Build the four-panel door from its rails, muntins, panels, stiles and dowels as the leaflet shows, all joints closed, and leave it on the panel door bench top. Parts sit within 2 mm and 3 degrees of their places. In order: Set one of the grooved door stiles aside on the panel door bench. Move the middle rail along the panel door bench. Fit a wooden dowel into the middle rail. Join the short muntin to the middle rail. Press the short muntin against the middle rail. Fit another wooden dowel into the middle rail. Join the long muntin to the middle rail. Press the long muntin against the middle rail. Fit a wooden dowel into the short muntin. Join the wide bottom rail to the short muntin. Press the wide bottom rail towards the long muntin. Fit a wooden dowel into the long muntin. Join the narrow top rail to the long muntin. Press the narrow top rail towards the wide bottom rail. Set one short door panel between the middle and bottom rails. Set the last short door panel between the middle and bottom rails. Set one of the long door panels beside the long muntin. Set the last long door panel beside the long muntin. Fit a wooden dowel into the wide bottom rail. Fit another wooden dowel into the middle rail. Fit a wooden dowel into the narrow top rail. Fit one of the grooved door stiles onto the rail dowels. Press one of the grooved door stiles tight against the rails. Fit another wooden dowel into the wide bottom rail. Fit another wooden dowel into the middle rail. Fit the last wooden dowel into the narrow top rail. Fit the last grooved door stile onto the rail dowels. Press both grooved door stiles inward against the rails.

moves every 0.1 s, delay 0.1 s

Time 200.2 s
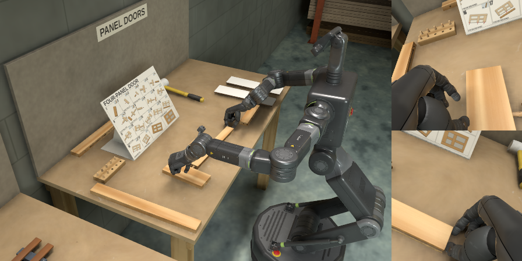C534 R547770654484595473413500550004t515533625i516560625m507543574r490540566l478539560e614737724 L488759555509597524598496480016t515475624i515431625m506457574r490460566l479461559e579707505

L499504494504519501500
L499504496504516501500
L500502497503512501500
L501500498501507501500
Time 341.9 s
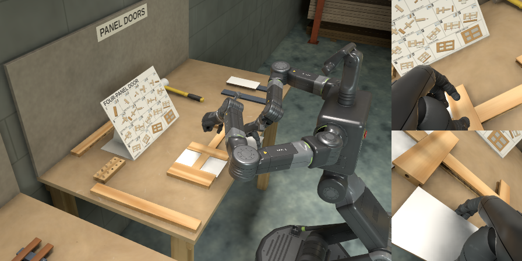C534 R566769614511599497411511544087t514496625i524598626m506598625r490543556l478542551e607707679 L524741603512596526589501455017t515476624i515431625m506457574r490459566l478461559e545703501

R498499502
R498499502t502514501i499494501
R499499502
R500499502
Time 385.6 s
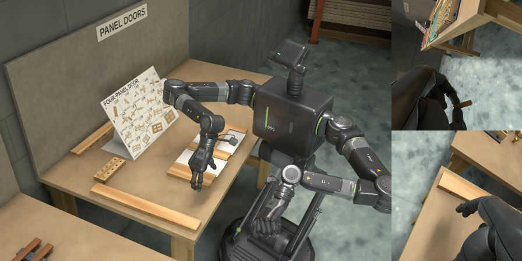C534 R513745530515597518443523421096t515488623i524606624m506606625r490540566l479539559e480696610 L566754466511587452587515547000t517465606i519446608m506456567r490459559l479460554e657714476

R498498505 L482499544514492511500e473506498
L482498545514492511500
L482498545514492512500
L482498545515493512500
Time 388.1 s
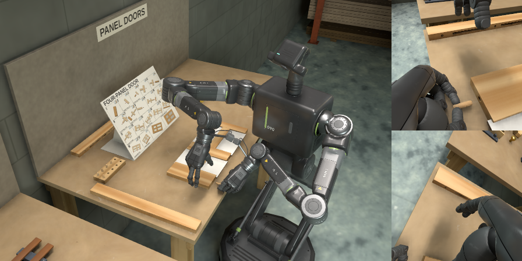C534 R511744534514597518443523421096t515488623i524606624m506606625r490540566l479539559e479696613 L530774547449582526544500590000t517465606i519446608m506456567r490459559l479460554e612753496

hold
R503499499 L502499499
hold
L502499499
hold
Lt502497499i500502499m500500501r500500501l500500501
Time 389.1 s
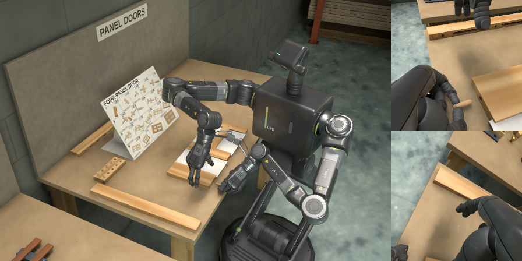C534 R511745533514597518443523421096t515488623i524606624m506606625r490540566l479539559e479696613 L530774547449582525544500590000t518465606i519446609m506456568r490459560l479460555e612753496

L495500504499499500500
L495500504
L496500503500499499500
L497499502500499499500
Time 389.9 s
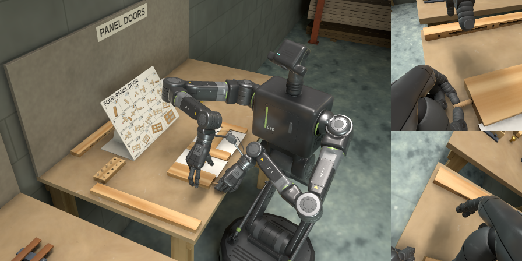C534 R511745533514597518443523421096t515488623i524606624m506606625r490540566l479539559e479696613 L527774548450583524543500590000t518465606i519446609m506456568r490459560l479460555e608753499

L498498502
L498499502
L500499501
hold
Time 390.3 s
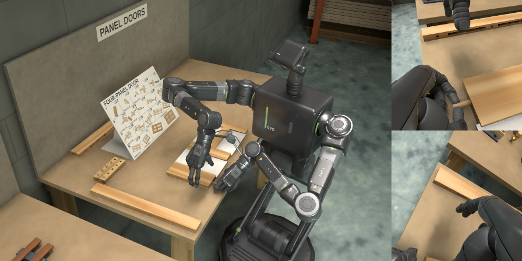C534 R511745533514597518443523421096t515488623i524606624m506606625r490540566l479539559e479696613 L526774549450583524543500590000t518464606i519446608m506456568r490459560l479460555e607753499

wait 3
Lt499499500
Lt500499500i500501500
Lt500501500i500499500
hold
Lt500502500i500498499
Lt500503501i499498500
Lt500506502i499494500r500500501
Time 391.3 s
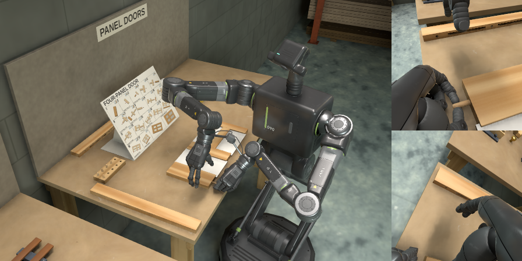C534 R511745533514597518443523421096t515488623i524606624m506606625r490540566l479539559e479696613 L526774549450583524543500590001t518466606i519444608m506456568r490459560l479460555e607753499

Lt499508500i498489499m500500502r500500502l500500502
Lt499507500i499490499m500501504r500502503l500501503
Lt499503499r500502503
Li500498500m500500504r500501503l500501503
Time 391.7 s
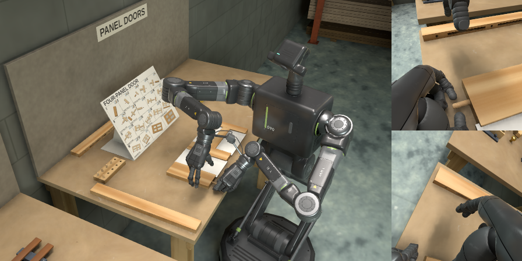C534 R511744533514597518443523421096t515488623i524606624m506606625r490540566l479539559e479696613 L526774549450583524543500590015t517474607i517433607m506457571r490460563l478460557e607753499

hold
hold
Lr500500501
Ri498500500m499488501
Ri495500500m498457488
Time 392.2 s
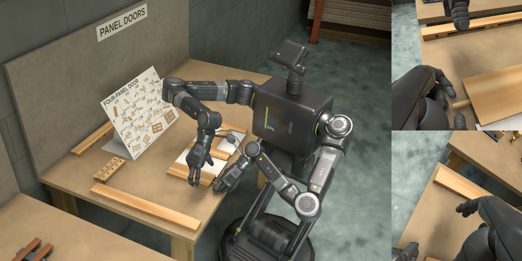C534 R511745533514597518443523421096t515488623i524605624m506606625r490540566l479539559e479696613 L526774549450583524543500590015t517474606i517432608m506456574r490460566l478461559e607753499

Ri493500499m499442464
Ri494500499m501456455
Rm501480465
Rm501495485
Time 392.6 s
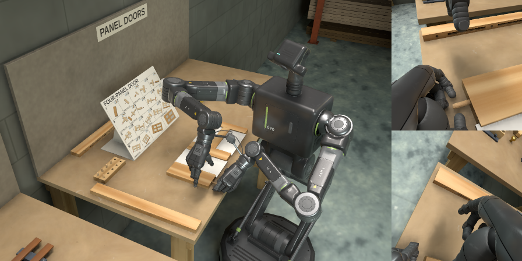C534 R511745533514597518443523421074t515488623i517605624m505548593r490540566l479539559e479696613 L526774549450583524543500590015t517474606i517432608m506456574r490460566l478461559e607753499

Rm501498493
Rm500500495
hold
hold
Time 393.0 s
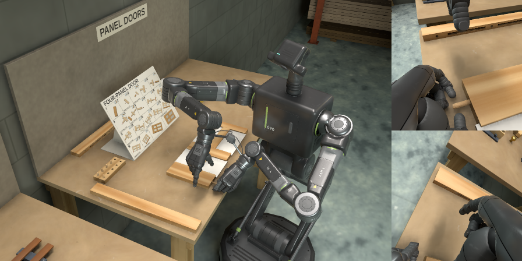C534 R511745533514597518443523421072t515488623i516606623m506543576r490540566l479539559e479696613 L526774549450583524543500590015t517474606i517432608m506456574r490460566l478461559e607753499

hold
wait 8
R490500503502501503500t500505501i499487502 L503496499
R477501506504502506500t500511501i499482497 L505492498
R462503509506503509500t500511501i500483494 L507486497
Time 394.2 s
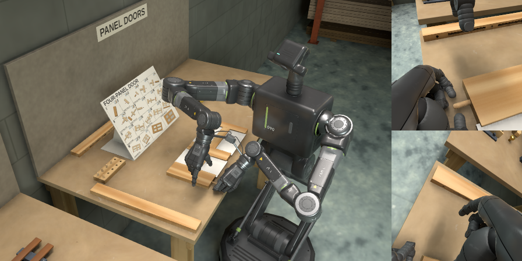C534 R508745534512597520442523422065t515491624i515598625m506544574r490540566l479539559e479696613 L526774549450583524543500590015t517474606i517432608m506456574r490460566l478461559e607753499

R454504510508503511500t500511499i500487486e499496508 L508482497
R449505511509504512500t500510494i501488486e499495508 L508478497
R447504512509504513500t500512487i501489491 L508477497e496489494
R447505512509504513500t501512484i502490496 L506478498
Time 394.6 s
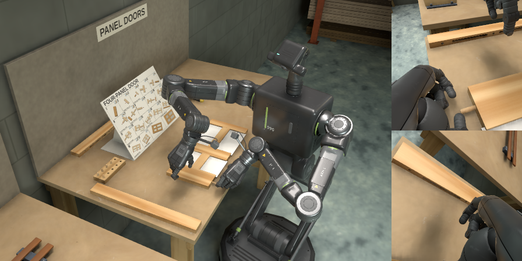C534 R485747539497595532434522428036t516508619i516576608m506544574r490540566l479539559e479694617 L529765547450583524543500590015t517474606i517432608m506456574r490460566l478461559e606750497

R447504512509504513500t501510487i502490499 L505482499
R447506512509504513500t501511494i501495500 L503490499
R447505512509504513500t501510498i500495500
R447505511509504513500i500499500 L501498500
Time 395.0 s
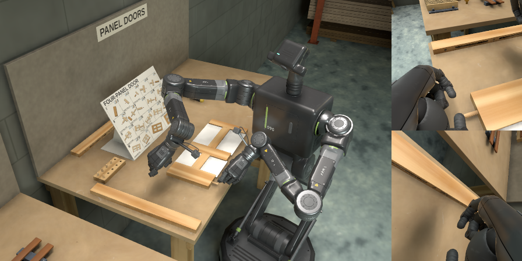C534 R462749544483588544426518435019t517522607i517567608m506544574r490540566l479539559e479695617 L530761547450583524543500590015t517474606i517432608m506456574r490460566l478461559e605748496

R447505511509504513500t499499499i500497498m500500499r500500499e501500495
R447504511508504513500t499496500i500499500m500500501r500499500
R447503512508504514500t500502500r500499500
R447503512509504513500t501503500r500500501
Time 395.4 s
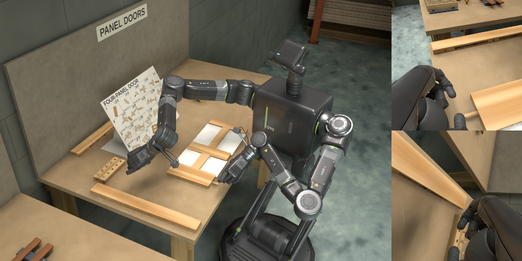C534 R442751548473580554420513441018t516522606i517566607m506543574r490540566l479539559e479696615 L530760547450583524543500590015t517474606i517432608m506456574r490460566l478461559e605748496

R447504511509503513500t501504500
R446506511509504513500t500501500i500499500r500501500e504508481
R450508510508503513500t500503499i501495498m500500499r500500498
R458511508507502511500t500502500i500499500m501500500r500500499
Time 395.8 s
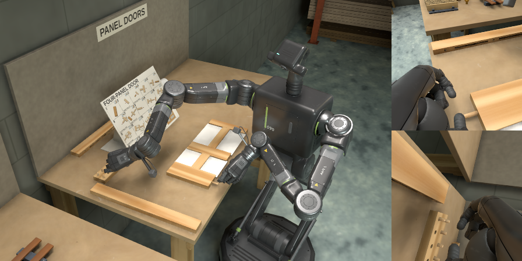C534 R416753554463565566415505448013t517527606i518565608m506543574r490540566l479539559e480700607 L530760547450583524543500590015t517474606i517432608m506456574r490460566l478461559e605748496

R468516507505502509500i500498499
R481517504503501506500t500501501i499502501r500500501
R492515501i500501500
R499508499m499500500
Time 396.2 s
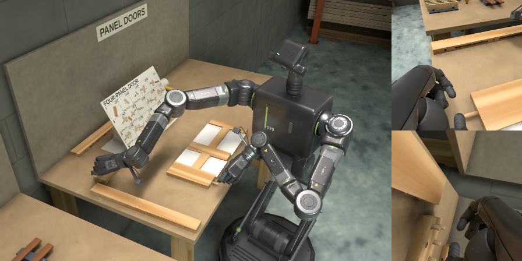C534 R407760556459558571414500450010t517529607i518565608m507543574r490540566l479539559e482707601 L530761547450583524543500590015t517474606i517432608m506456574r490460566l478461559e605748496

hold
hold
R502502500
R501507500
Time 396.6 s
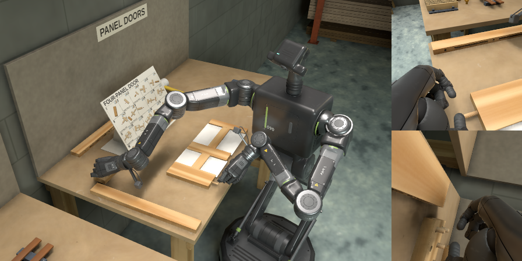C534 R406761556459558570414500449010t517529607i518565608m506543574r490540566l479539559e482707601 L530760547450583524543500590015t517474606i517432608m506456574r490460566l478461559e605748496

R501511500
R502511500
R502510500501501501500
R502507500
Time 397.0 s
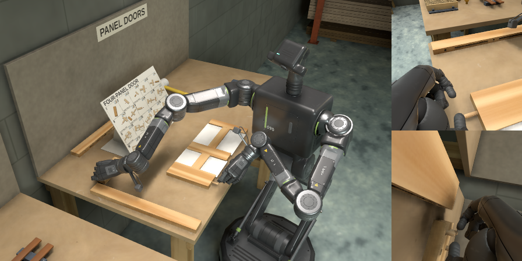C534 R406766556459558570414500449010t517529607i518565608m506543574r490540566l479539559e482710600 L530761547450583524543500590015t517474606i517432608m506456574r490460566l478461559e605748496

R502503499500500500500
hold
hold
Rt500503499i500498500
Rt500505499i500495500
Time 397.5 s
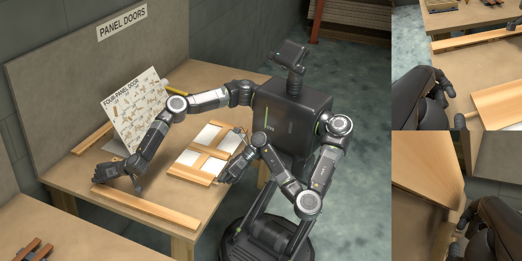C534 R407767556459558571414500450010t517529607i518565608m506543574r490540566l479539559e483711599 L530760547450583524543500590015t517474606i517432608m506456574r490460566l478461559e605748496

hold
Ri501495500
Ri501495500
Rt501501500i501495500
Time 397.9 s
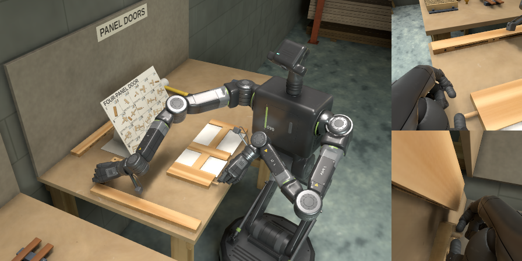C534 R407767555459558571414500450003t517533606i518560608m506543574r490540566l479539559e483711599 L530761547450583524543500590015t517474606i517432608m506456574r490460566l478461559e605748496

Rt500502500i500495500
Rt500503500i500495500
Ri500495500
R501499501t500499500i500499499
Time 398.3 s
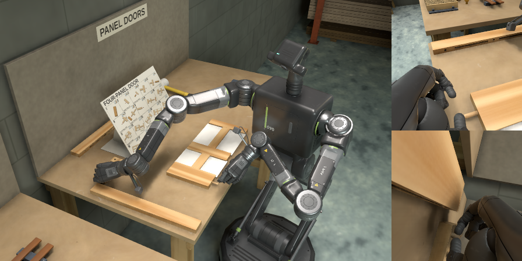C534 R407767555459558571414500450000t517536606i519555609m506543574r490540566l479539559e483711599 L530761547450583524543500590015t517474606i517432608m506456574r490460566l478461559e605748496

Rt501501499i501497498m500500499r500500499l500500499
Rt501503498i501497497m500500497r500500497l501500497
R501498500t501504498i501496498
R502495500m500500497r500500497
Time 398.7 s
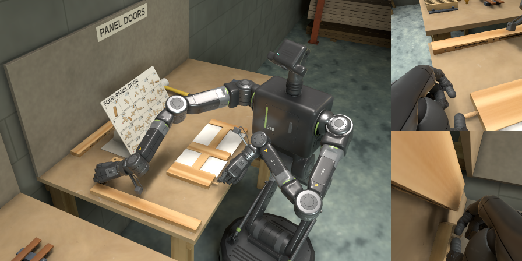C534 R406767556459558571414500450000t518535606i519554608m506543573r490540565l479539558e483711599 L530761547450583524543500590015t517474606i517432608m506456574r490460566l478461559e605748496

R502492500m500500497r500500497l500500498
R501488500i500496498m500500497l500500498
R501485500m500500497r500500497l500500498
R502480500
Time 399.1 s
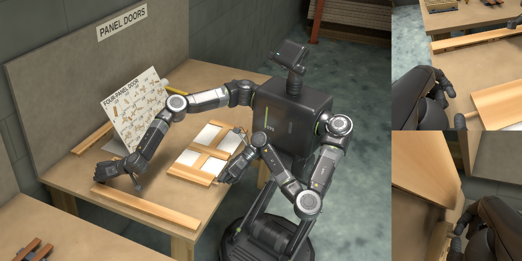C534 R406765556459558571414500450000t518536606i519553608m506543569r490540561l479539555e482709600 L530760547450583524543500590015t517474606i517432608m506456574r490460566l478461559e605748496

R502477501m500500497r500501498l500501498e498487502
R501478501e499487502
R501481501
R502488500t500504499m500501499r499501499l500501499
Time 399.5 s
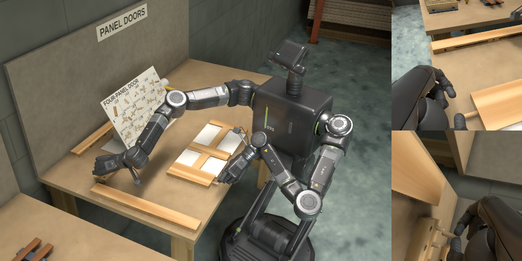C534 R406757556459558571414500450000t518536606i519553608m506543565r490541559l479540553e482704602 L530761547450583524543500590015t517474606i517432608m506456574r490460566l478461559e605748496

hold
hold
Rr500501499
hold
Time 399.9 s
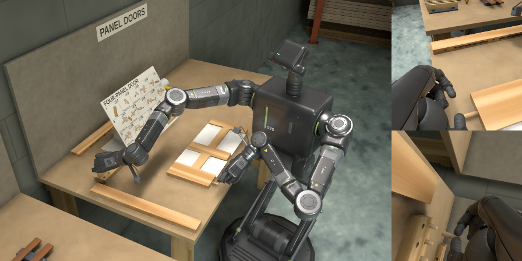C534 R406755556459558571414500450000t517536606i519553608m506544565r490542558l478541552e482704602 L530761547450583524543500590015t517474606i517432608m506456574r490460566l478461559e605748496

R504498501500498500500 L502496494499501499500
R509499502498494499500 L504492483497504498500
R516498505497490498500 L507487470495507495500
R522498506495486497500 L511484458493510493500e530473470
R526498507495483496500 L515482452492511492500e538469468
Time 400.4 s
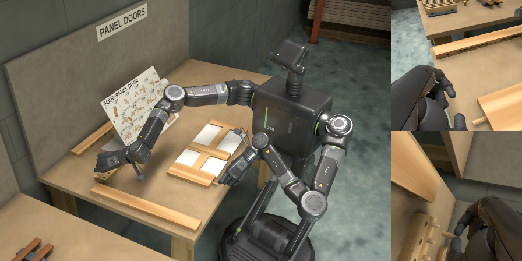C534 R410755556453560565419500441000t517536606i519553608m506544565r490542557l478541552e479701613 L532757538456587523549502587015t517474606i517432608m506456574r490460566l478461559e613741489

R528498508494482495500 L519483449493511492500e545470471
R528498508495482494500 L523484450493510493500e548473477
R528499508495481494500 L527484451493510493500
R527498507496481494500 L531484454493510493500
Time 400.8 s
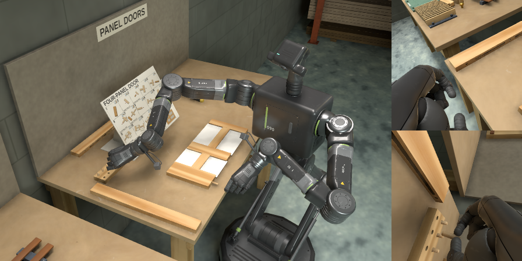C534 R419755559444567549434500425000t517536606i519553608m506544565r490542557l478541552e477699628 L539752520467592520561504579015t517474606i517432608m506456574r490460566l478461559e627732480

R527498508496482493500 L534484457493510493500
R527497507496482493500 L538485459493510493500
R526498507496482493500e507500536 L540485462493510493500
R525498507497481493500 L543485465493509493500
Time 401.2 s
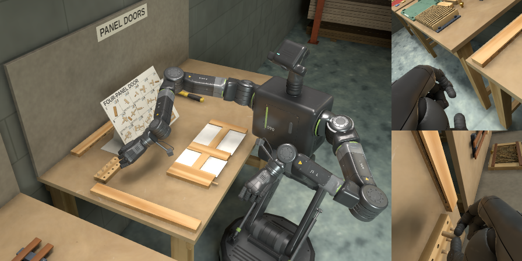C534 R431755561440575527459500409000t517536606i519553608m506544565r490542557l478541552e479699648 L555745500481597514573505568015t517474606i517432608m506456574r490460566l478461559e654721477

R525497508498481493500 L545484469493509493500
R526498508498482493500 L546484472493510493500
R525498507499482492500 L547484476493511492500
R525498507499482492500 L543486480494510493500
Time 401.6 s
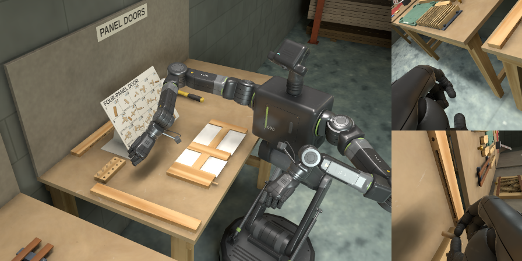C534 R440755563442581511482500402000t517536606i519553608m506544565r490542557l478541552e482700658 L572740489491599507581504559015t517474606i517432608m506456574r490460566l478461559e670716480

R525498507500481492500 L536488484495508494500
R524499507500481492500 L524492490496505496500
R524499506500481492500
R523499506501482492500 L502499499
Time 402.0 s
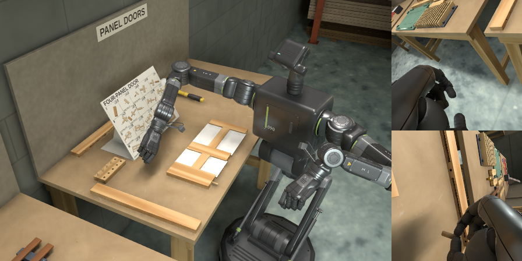C534 R451755566450587496508501400000t517536606i519553608m506544565r490542557l478541552e486702667 L587735482499600500587501549015t517474606i517432608m506456574r490460566l478461559e683711485

R523499506502482493500
R524499506503481493500
R524500506503481493500
R524500506503481492500
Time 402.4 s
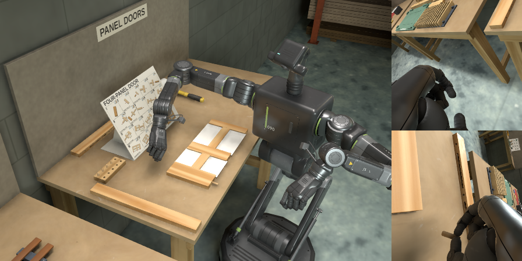C534 R461755568461591487533500406000t517536606i519553608m506544565r490542557l478541552e488703671 L587735482500600499588501548015t517474606i517432608m506456574r490460566l478461559e684711486

R524499506504482493500
R524499505504482493500
R524499504504481494500
R524499504505481494500
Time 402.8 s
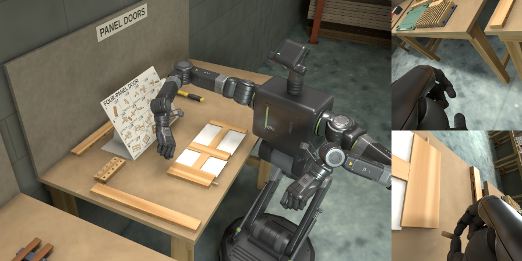C534 R472755571476595482559500420000t517536606i519553608m506544565r490542557l478541552e487703670 L587735482500600499587501548015t517474606i517432608m506456574r490460566l478461559e684711486

R524500505506481494500e495493490 Le500499500
R524500505506482494500
R524499505506482495500
R519499503505485496500
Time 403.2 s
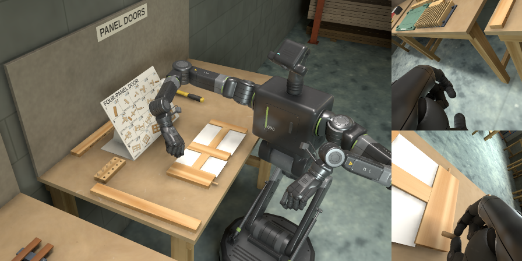C534 R481755573486598484576500436000t517536606i519553608m506544565r490542557l478541552e486702667 L587735482500600499587501548015t517474606i517432608m506456574r490460566l478461559e684711486

R510499501
hold
hold
hold
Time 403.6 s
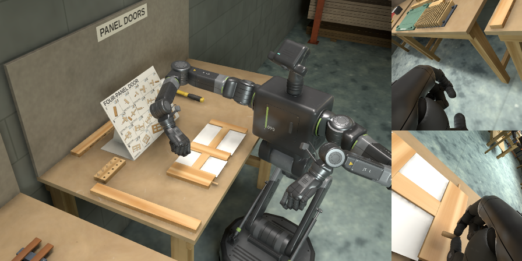C534 R487755574491599487584500446000t517536606i519553608m506544565r490542557l478541552e485701664 L587735482500600499587501548015t517474606i517432608m506456574r490460566l478461559e684711486

hold
hold
R499500500
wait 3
R510499502503492499500
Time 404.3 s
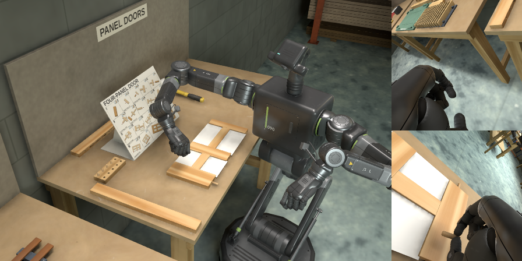C534 R486755574491599487584500446000t517536606i519553608m506544565r490542557l478541552e485701664 L587735482500600499587501548015t517474606i517432608m506456574r490460566l478461559e684711486

R520499503505485497500
R525499504506481497500
R525499504507481497500
R525499504507482498500
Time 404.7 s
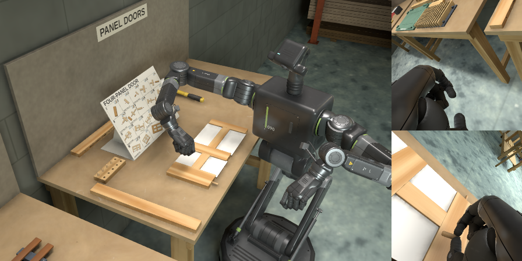C534 R493755575496600491592501461000t517536606i519553608m506544565r490542557l478541552e483700660 L587735482500600499587501548015t517474606i517432608m506456574r490460566l478461559e684711486

R525499504507482498500e494491477
R525500504507482498500
R526499504508481498500
R526500504508481499500
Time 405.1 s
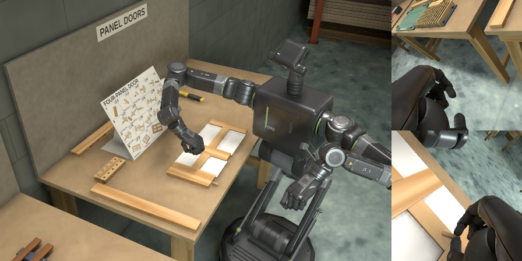C534 R503755577499600500599501486000t517536606i519553608m506544565r490542557l478541552e480697652 L587735482500600499587500548015t517474606i517432608m506456574r490460566l478461559e684711486

R526499504508482500500
R525500504507482501500
R526500504507482501500e497492471
R526501504507482501500e498491469
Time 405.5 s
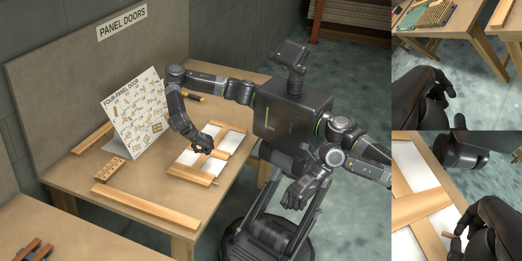C534 R515755580497599512599501516000t517536606i519553608m506544565r490542557l478541552e478694638 L587735482500600499587500548015t517474606i517432608m506456574r490460566l478461559e684711486

R526502504507482501500e500492464
R526503505507481502500 Le499498500
R527504505507481502500
R527504505507482503500
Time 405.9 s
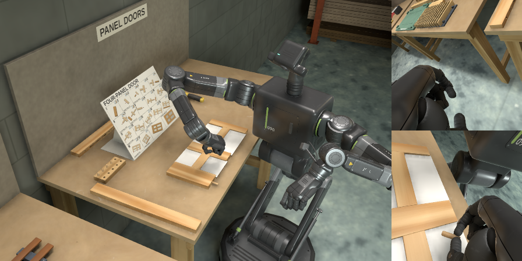C534 R524756581491598520592501538000t517536606i519553608m506544565r490542557l478541552e478691627 L587735482500600499588500548015t517474606i517432608m506456574r490460566l478461559e683711486

R527505505506482503500
R526505505506482504500
R527506506506482504500
R527506506505482504500e516497452
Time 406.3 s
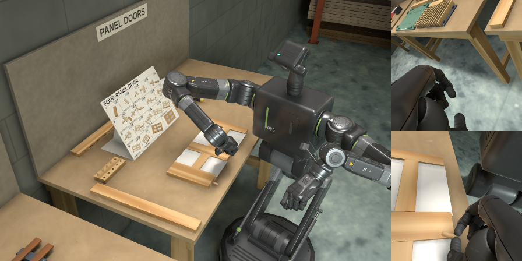C534 R535758584478594525577501564000t517536606i519553608m506544565r490542557l478541552e482690605 L587735482500600499587500548015t517474606i517432608m506456574r490460566l478461559e684711486

R527506506504482505500
R526507506504482505500
R525509507504482505500
R519511506504485504500
